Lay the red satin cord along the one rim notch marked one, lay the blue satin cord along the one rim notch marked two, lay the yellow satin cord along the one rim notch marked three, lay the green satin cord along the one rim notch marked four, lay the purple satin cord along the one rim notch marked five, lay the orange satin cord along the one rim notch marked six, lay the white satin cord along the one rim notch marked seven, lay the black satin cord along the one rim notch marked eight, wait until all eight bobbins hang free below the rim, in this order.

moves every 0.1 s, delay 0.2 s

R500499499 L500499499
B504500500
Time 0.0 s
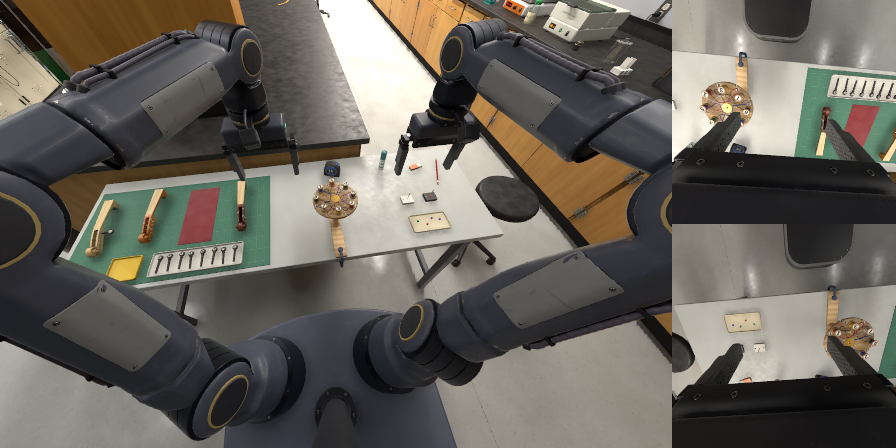C557 R550592345500600499401500485110e578535272 L461591340500600500401500484110e430533268

B512500500
R499500500 L499500500 B519500500
B516500500
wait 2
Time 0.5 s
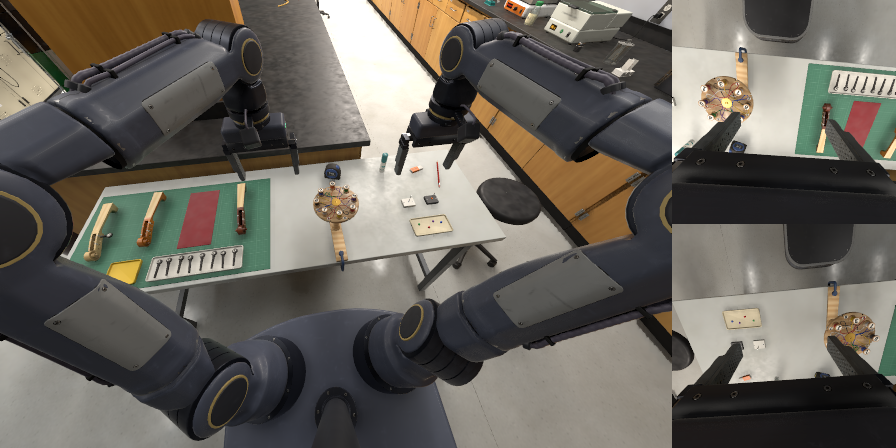C557 R550592345500600499401500485110e578535271 L461591340500600500401500484110e430533267

hold
hold
hold
hold
hold
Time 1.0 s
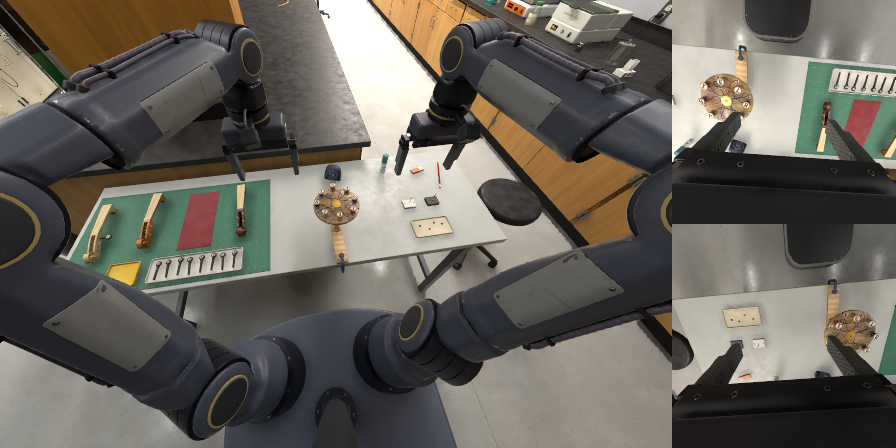C557 R550592345500600499401500485110e578535272 L461591340500600500401500484110e430533268

hold
hold
hold
R488505502 L489499489
R475512504 L477499478
R462518507 L465499468
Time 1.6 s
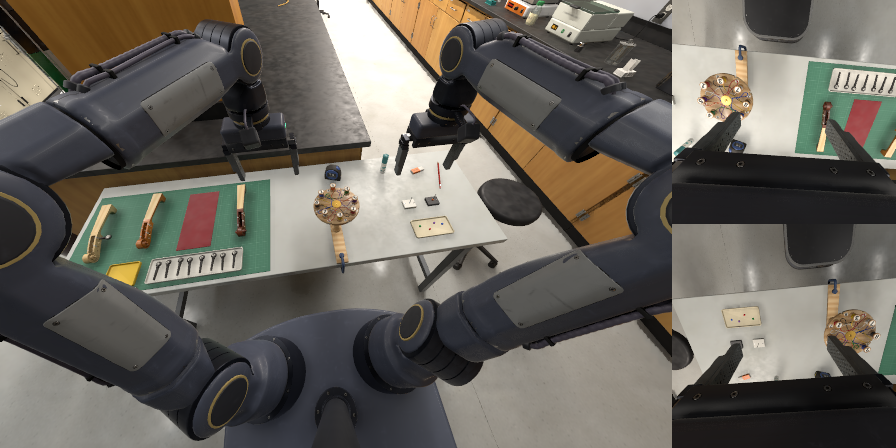C557 R550592345500600499401500485110e578535272 L461591340500600500401500484110e430533268

R456522509 L460500462
R453524510 L458500460
R452524510 L457499459
R452524510501500501500 L457499459
R451524510 L457499458
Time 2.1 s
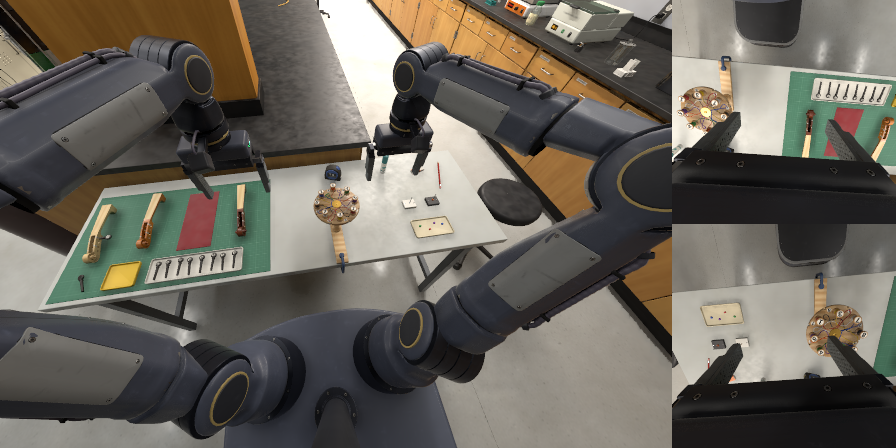C557 R532602349501600499401500485110e578540287 L445591325500600500401500484110e421531250

R453523510e481517539 L459499460
R456522510 L460499462
R464519508 L467500468
R473514505 L475500475
R485508503 L486499485
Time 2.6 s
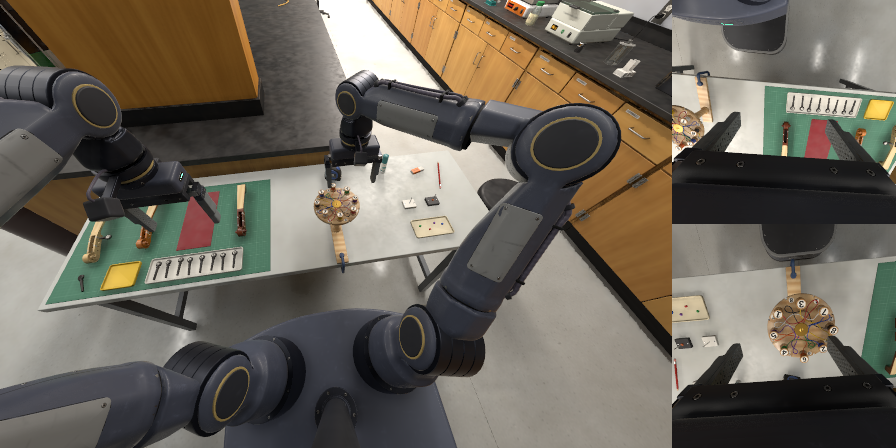C557 R508614355500600500401500485110e569548307 L423591305500600500401500484110e416534226

hold
L500499499
hold
hold
R500499499
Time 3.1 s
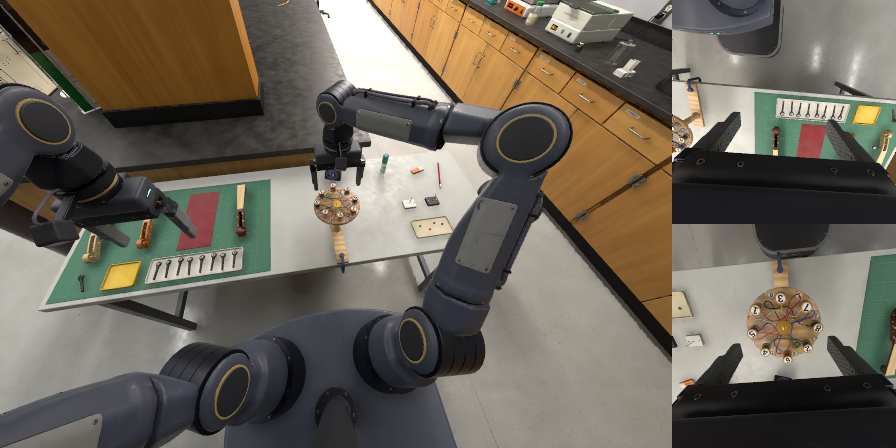C557 R500618357500600500401500485110e564550312 L416591298500600500401500484110e415536220

R500498499 L501499499
hold
hold
R501499498 L501499499
hold
hold
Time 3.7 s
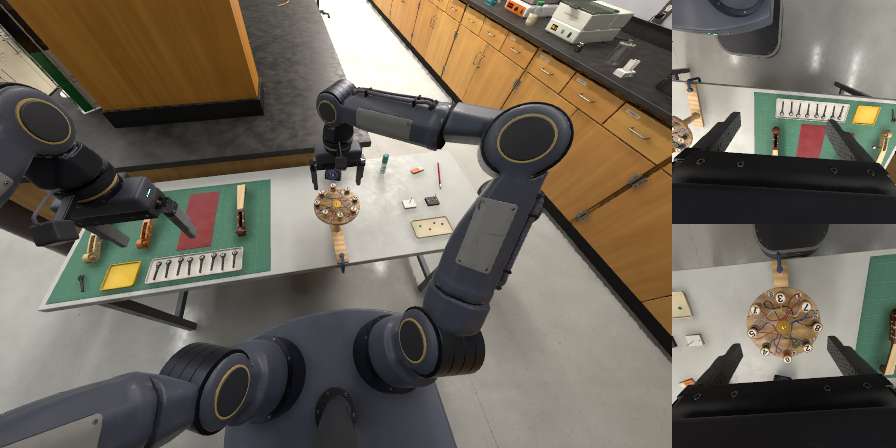C557 R500618357500600500401500484110e564550312 L416591298500600500401500484110e415536220

R508507495500497500460
R516515491500493500460
R524521487500488500460
R526522486500486500500
R524521486500487500460
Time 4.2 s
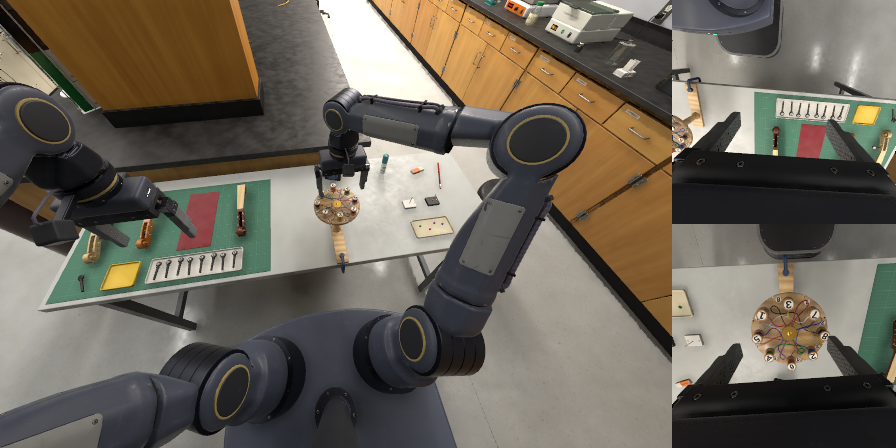C557 R504622354500600500402500478109e567550311 L416591298500600500401500484110e415536220

R519516489500491500460e515501493
R511509494500496500462e509502497
R504503498500499500500e503502500
hold
hold
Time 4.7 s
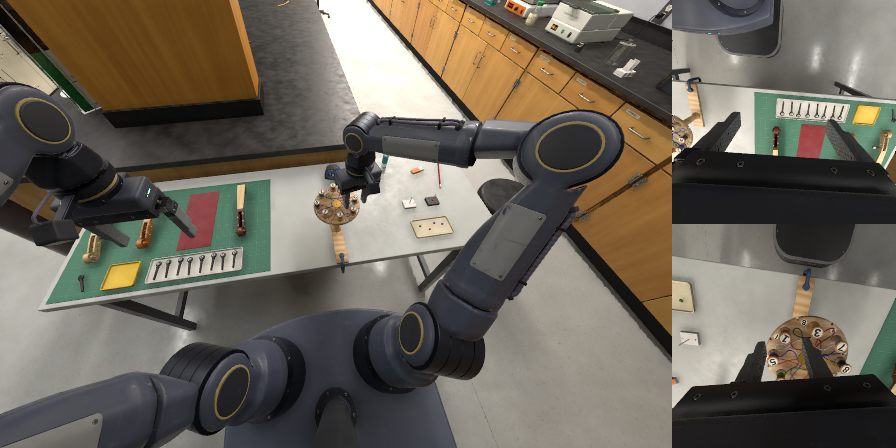C557 R513630350500600500407500463045e575549306 L416590298500600500401500484110e415535220

R500511499
R499522499
R500523499
R500515500
R500508499
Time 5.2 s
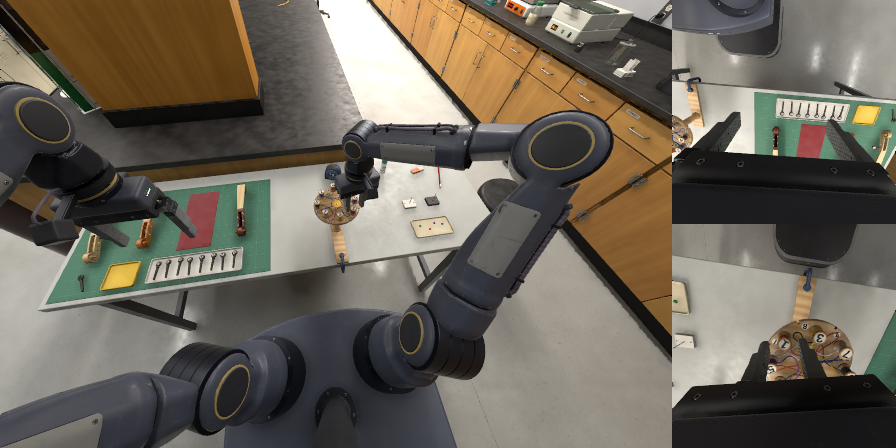C557 R513636350500600500407500463036e575551308 L416590298500600500401500484110e415535220

R500503499
hold
R501499499500500500479
hold
hold
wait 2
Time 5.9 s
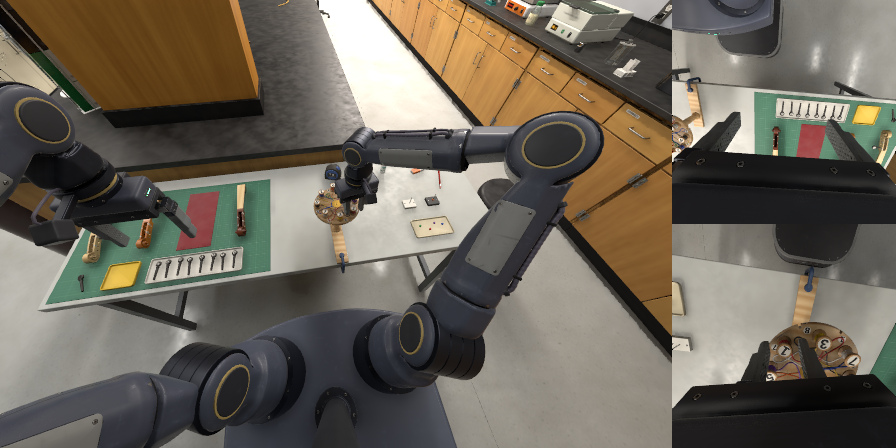C557 R513639350500600500407500463036e574552310 L416590298500600500401500484110e415536220

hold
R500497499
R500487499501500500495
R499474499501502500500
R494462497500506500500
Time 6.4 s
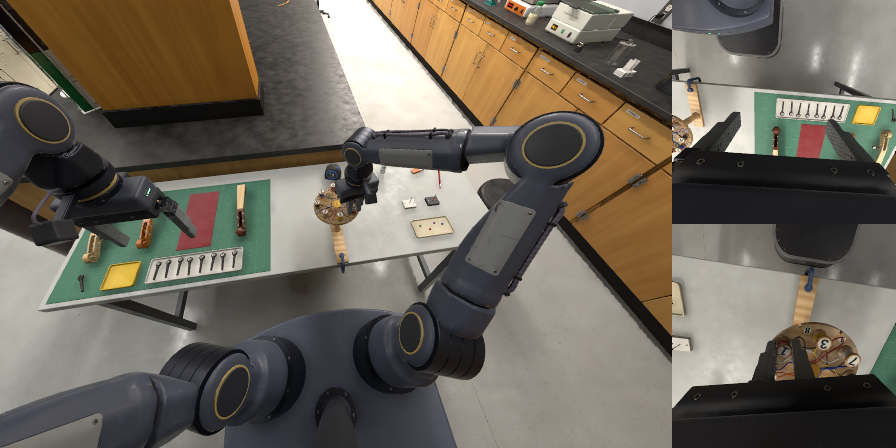C557 R513639350500600500407500463019e574552310 L416590298500600500401500484110e415535220

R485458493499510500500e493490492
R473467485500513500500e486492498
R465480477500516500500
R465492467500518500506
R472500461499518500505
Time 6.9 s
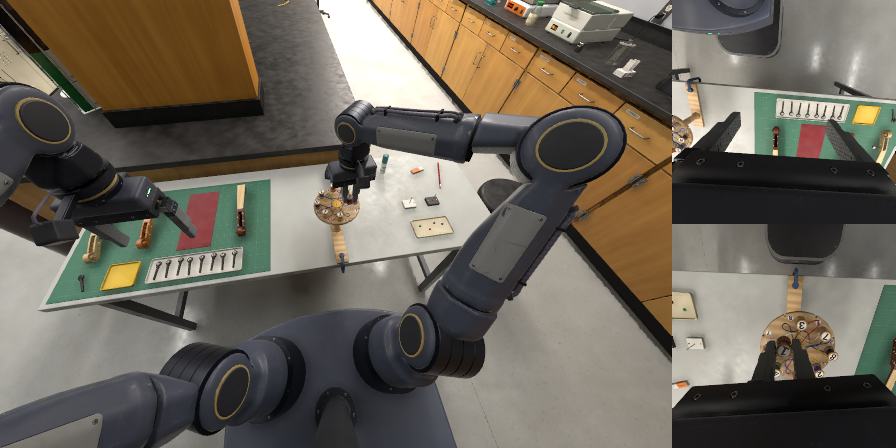C557 R507622347500600500403500475019e571547305 L416590298500600500401500484110e415535220

R479508455500519501500
R484514454500518501500
R489520455500516500500
R492522458499514500500e492496497
R495520465499511501500e494498499
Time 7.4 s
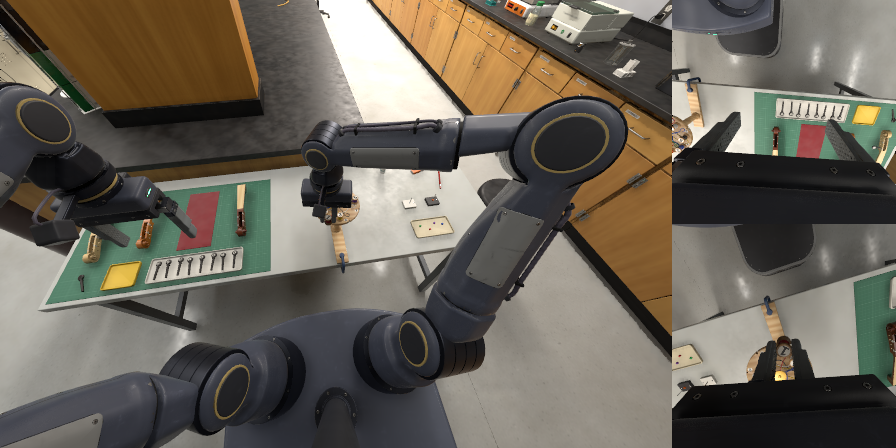C557 R493623328500600501400500507019e564542301 L416591298500600500401500484110e415536220

R497515474499507501500e495499500
R499509485
R500503494500501500500
hold
hold
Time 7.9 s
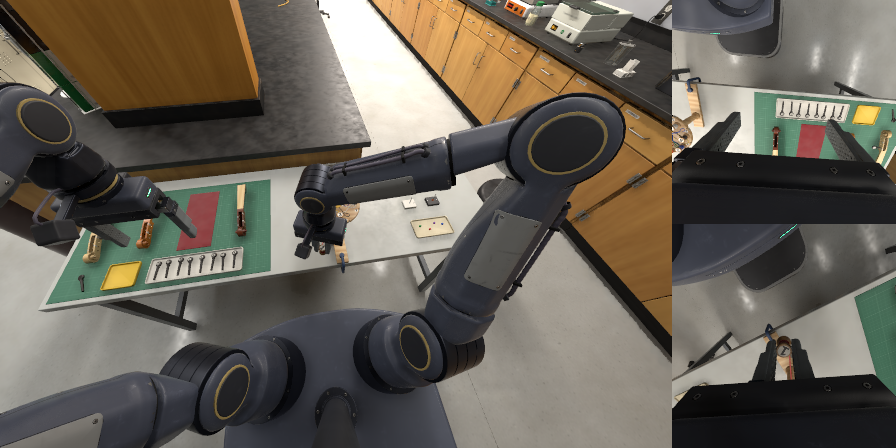C557 R490632313500600500403500523019e560540301 L416591298500600500401500484110e416535220

L501499498
hold
R500507497
R499520495501500500500
R499534495502500500500
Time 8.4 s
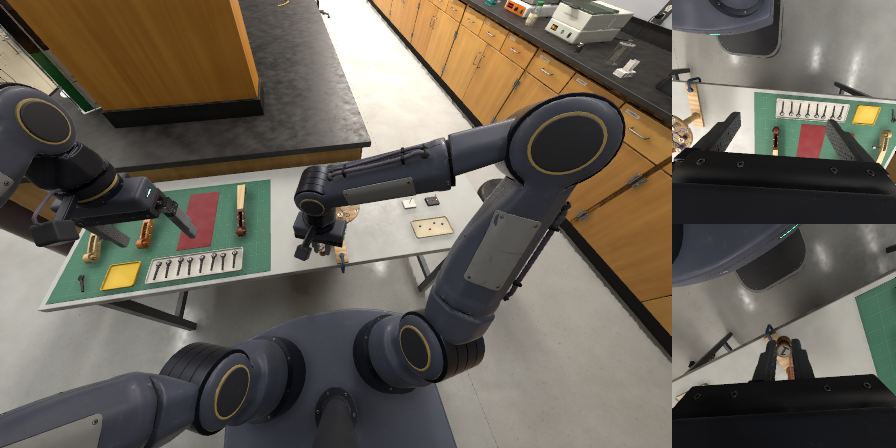C557 R490633312500600500403500524019e560540300 L416591298500600500401500484110e415536220

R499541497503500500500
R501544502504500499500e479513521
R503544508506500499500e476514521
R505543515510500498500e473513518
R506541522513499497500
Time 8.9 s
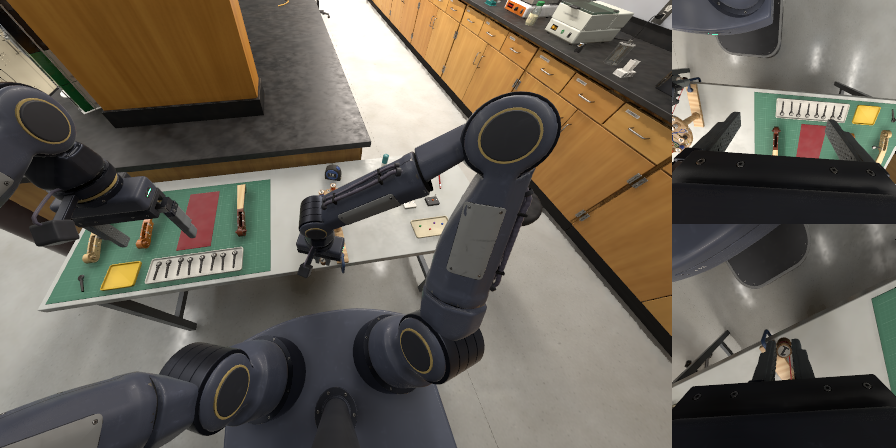C557 R490651313502600505403501524019e552544308 L416590298500600500401500484110e416535220

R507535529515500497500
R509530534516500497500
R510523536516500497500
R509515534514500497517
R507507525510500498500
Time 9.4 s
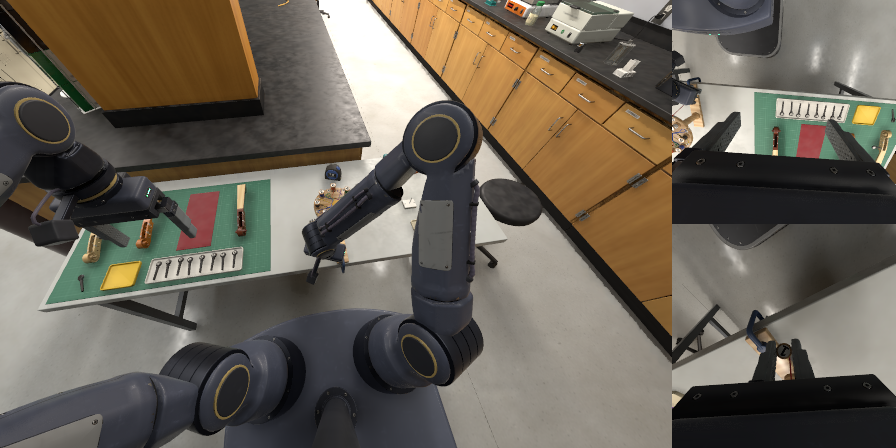C557 R494669327507596529403500524019e538550315 L416590298500600500401500484110e416536220

R504502512
hold
hold
hold
hold
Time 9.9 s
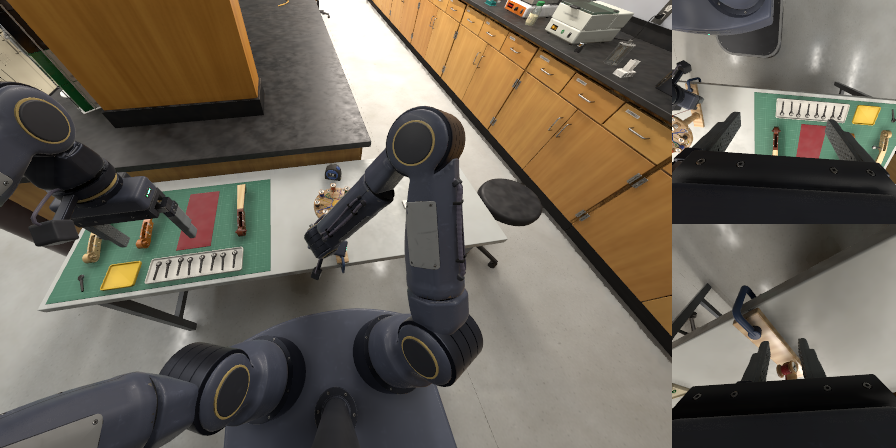C557 R496672335509592539403500524036e533552316 L416590298500600500401500484110e416536220

hold
hold
R499488493
R498474487499500500500
R498459485493500501500e532478481
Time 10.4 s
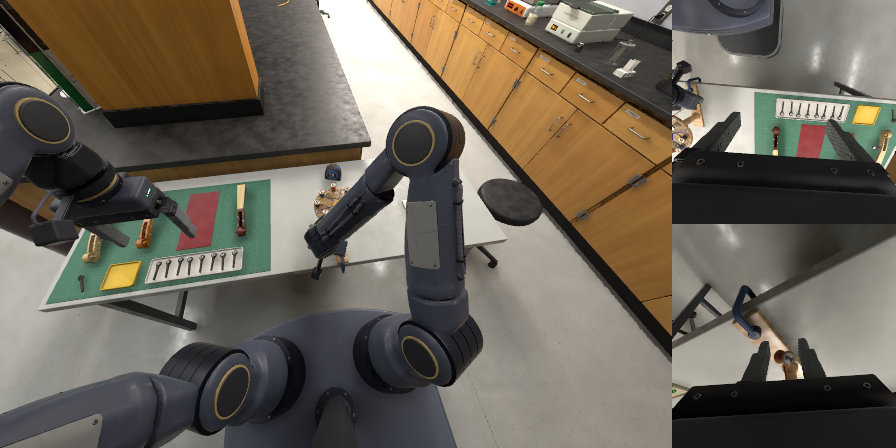C557 R496672335509592539403500524036e533552316 L416590298500600500401500484110e416536220

R499452488485499503500e550481482
R500449493479492503500e558490488
R500447496476483502500e553498492
R500447497479474501500e541501493
R499447500484469501500e529502494
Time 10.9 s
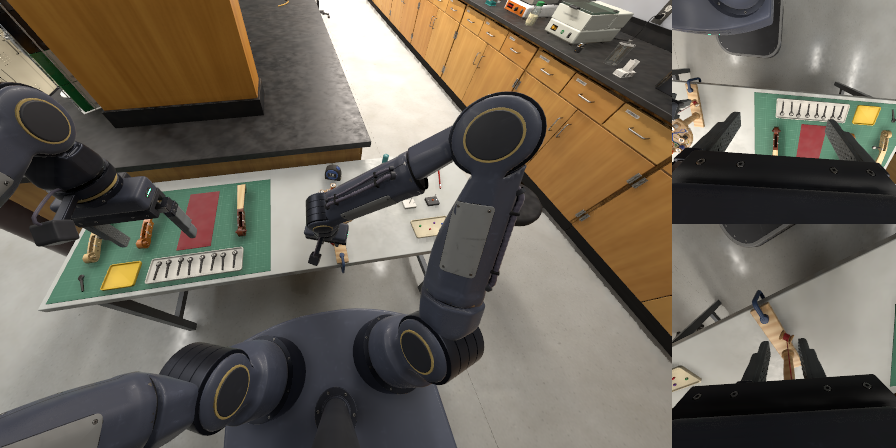C557 R495653330506597523402501520036e550544308 L416591298500600500401500484110e416536220

R498453513491465501500
R496463527496463500500
R494481540499463499500
R492495549500463499500
R492505552500467500500
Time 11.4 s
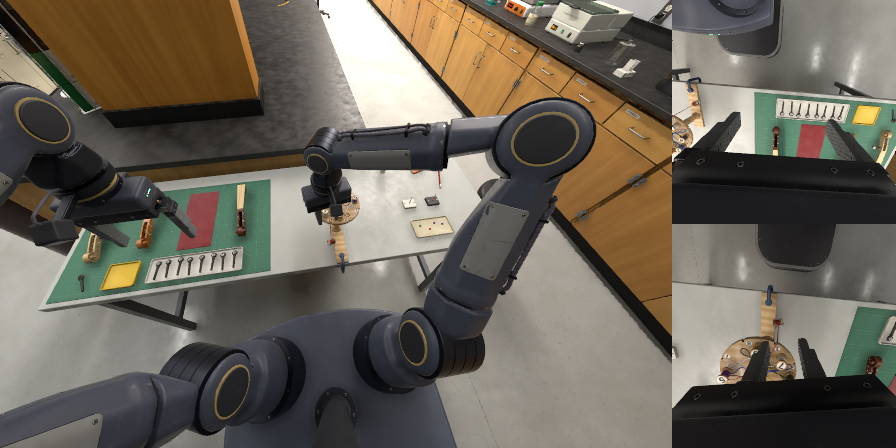C557 R493627336500600500408500460036e563546307 L416590298500600500401500484110e415536220

R492507551501470500500e488530532
R494507544501477500500
R495505533501485500500
R498503519501492500500
R500501507
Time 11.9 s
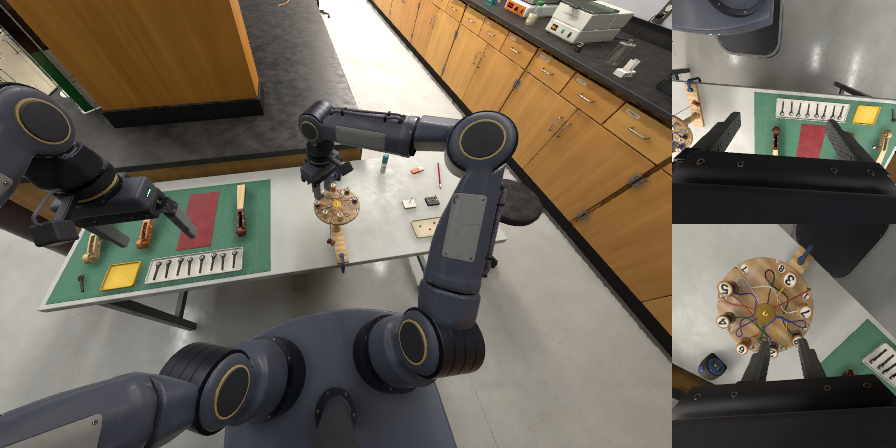C557 R489629359500600499438500421036e558559322 L416590298500600500401500484110e415536219

hold
hold
hold
hold
hold
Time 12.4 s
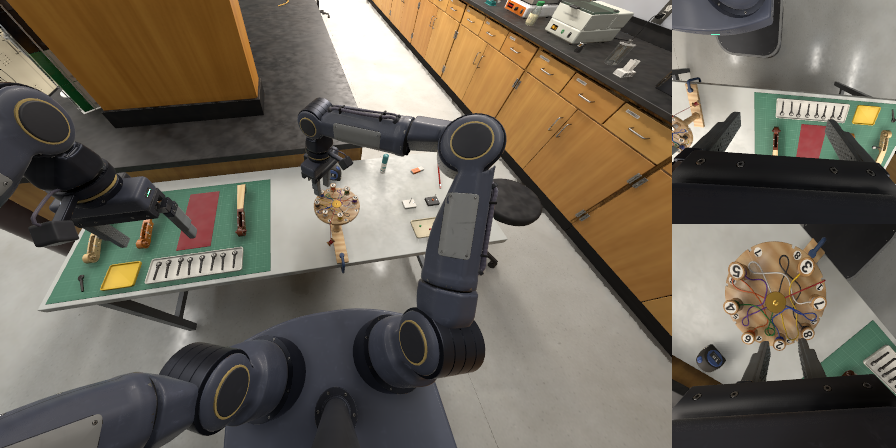C557 R488630364500600500444500417036e556562325 L416590298500600500401500484110e415536220

hold
R501498486500506500484
R501497471500513500500
R502496458500523500500
R502496453500530500500e509478478
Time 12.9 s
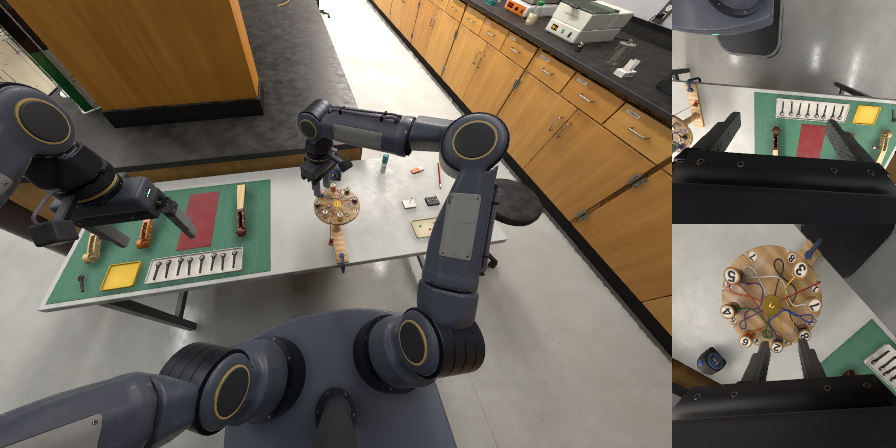C558 R488630362500600500442500419036e556561324 L416591298500600500401500484110e415536219

R502495452500533501500
R502496453500535501500
R503498455499536500500
R503502457500536500500
R504514470504533500500
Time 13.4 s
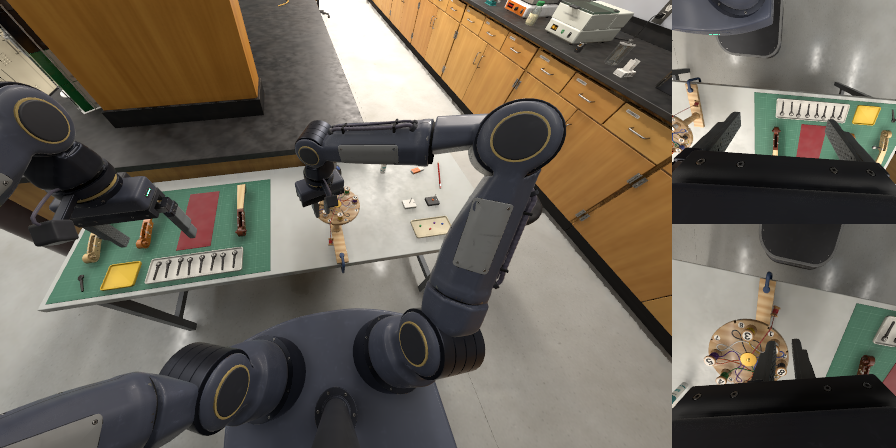C557 R489628337500600501407500464020e560549312 L416590298500600500401500484110e415536220

R506527484510531500500e492491490
R507532501519525499500
R506530512527518497500
R505529519527511497500
R506531523525506497500
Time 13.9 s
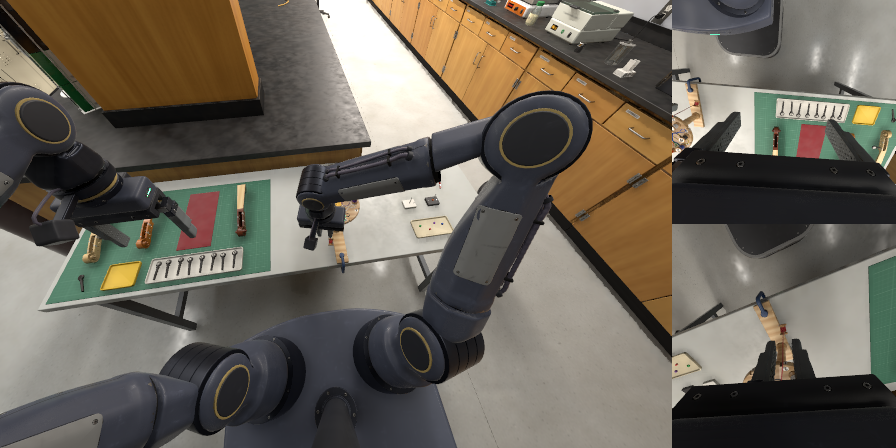C557 R492639329505598519401502516020e556542304 L416590298500600500401500484110e415535220

R507524526522502496500
R508515526520500496500e473509511
R509506516513500497500
R511502504
R513499498
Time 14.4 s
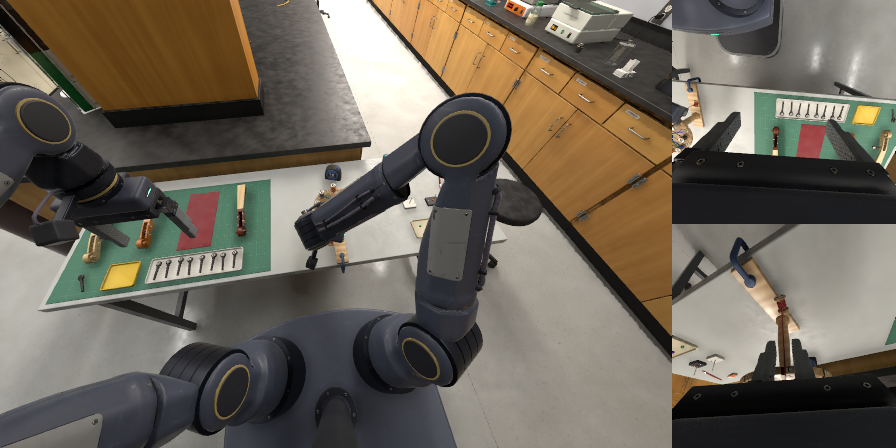C557 R495651341513582555403500523020e540543307 L416591298500600500401500484110e416535220

R512499496
R504497491496500502500
R495494484491500503500
R491492480488500503500
R491493481489500502500
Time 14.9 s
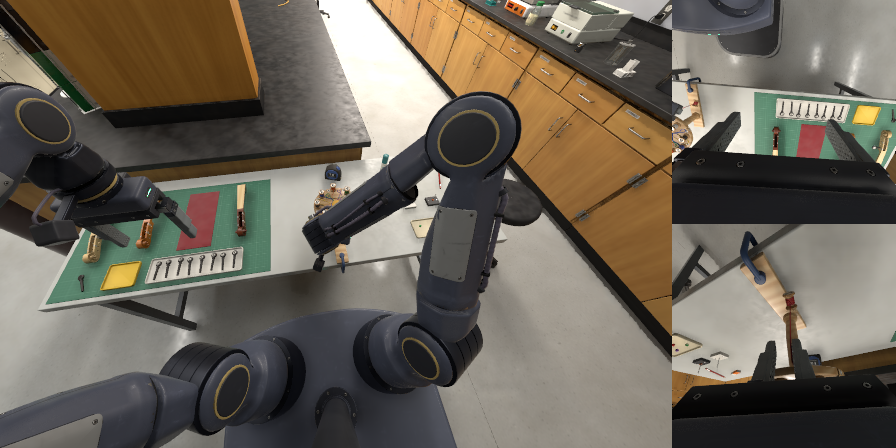C557 R499651339513583554403500523020e541542306 L416591298500600500401500484110e416536220

R494496488493500502500
R498498495497500501500
hold
hold
hold
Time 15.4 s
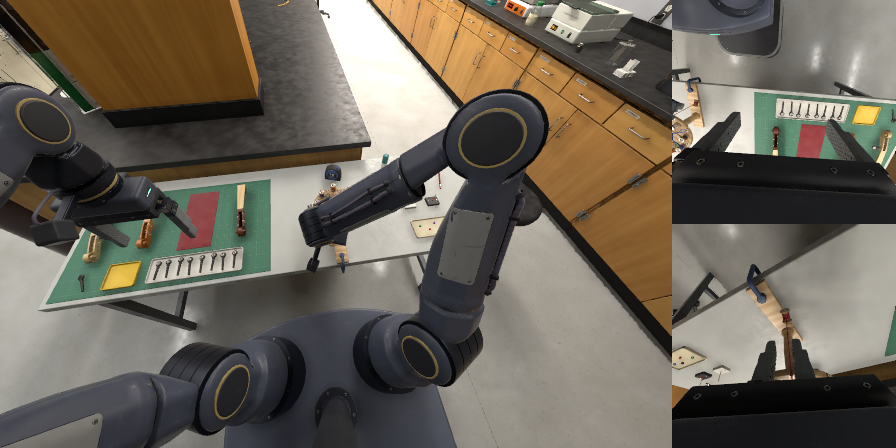C557 R496648333510590543403500523020e545541304 L416591298500600500401500484110e416535220

hold
R501500499
R502500499
hold
hold
